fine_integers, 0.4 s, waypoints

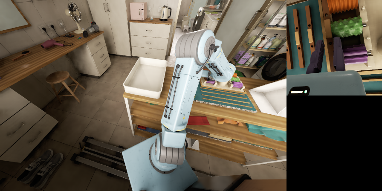R 332 -518 66, 58 -49 -65, -64 -77 1, 21. Base. Camera 11 151 493, 60 -28 -75, -43 -91 0
33226,-51833,6561,24580,-8892,11325,2057,0,0,0

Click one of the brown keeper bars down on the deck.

33311,-51652,6561,24565,-8963,11298,0,-1,-2,3
